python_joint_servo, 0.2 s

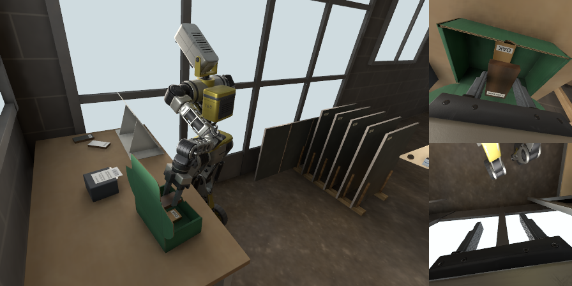R joints 52 54 -65 133 75 -100 85, 290 -182 89, -8 2 -100, 20 98 1, 79. L joints -60 -3 115 90 66 -92 -25, -291 555 116, 6 34 -94, -98 19 0, 55. Torso joints 452. Base. Camera -804 997 736, 52 -70 -48, -77 -63 8
right.servo_j([0.910, 0.948, -1.129, 2.329, 1.306, -1.738, 1.486])
right.gripper.move(0.079)
left.servo_j([-1.043, -0.048, 2.015, 1.566, 1.155, -1.610, -0.438])
left.gripper.move(0.055)
torso.move(0.452)
base.move(0.000, 0.000, 0.000)

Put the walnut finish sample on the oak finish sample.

left.servo_j([-1.032, -0.049, 2.005, 1.559, 1.146, -1.595, -0.446])
left.gripper.move(0.045)
